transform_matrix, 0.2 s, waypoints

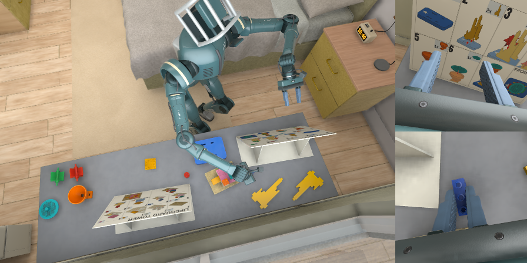R 626 -256 41, 18 43 -89, 92 -39 0, 14. L 553 114 259, 71 -41 -57, -50 -87 1, 55. Base. Camera 585 -601 1256, -26 25 -93, 73 69 -2
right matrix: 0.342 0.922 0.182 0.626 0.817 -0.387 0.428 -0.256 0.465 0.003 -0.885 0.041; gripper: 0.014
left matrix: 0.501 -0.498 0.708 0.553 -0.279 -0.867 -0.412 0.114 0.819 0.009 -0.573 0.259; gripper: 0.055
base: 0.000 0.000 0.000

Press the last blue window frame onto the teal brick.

right matrix: 0.342 0.922 0.182 0.625 0.817 -0.387 0.428 -0.257 0.465 0.003 -0.885 0.057; gripper: 0.000
